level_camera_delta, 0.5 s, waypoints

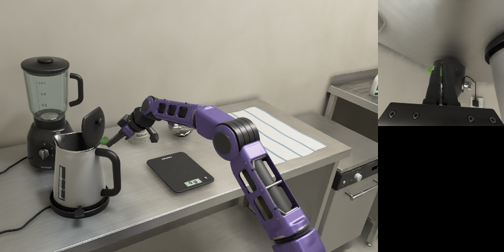R -211 669 1160, -62 73 30, -28 15 -95, 4. Camera 775, 4 45 89, 100 -9 0

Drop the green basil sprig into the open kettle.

R482422467535444521503
